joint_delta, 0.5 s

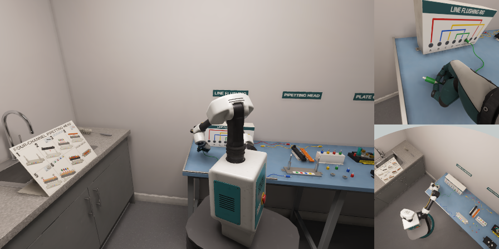R joints -41 131 86 -106 52 -24, 472 -572 41, 43 -15 -89, -34 -94 0, 0, tips 18 36 106, 19 53 108, 6 44 66, -10 42 59, -21 41 53. Torso joints 275. Base. Camera -157 597 746, 51 -79 -34, -84 -54 0

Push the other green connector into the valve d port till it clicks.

R603356365586664408500t500503499i500498499m500500501r500500500l501500501 B500500500
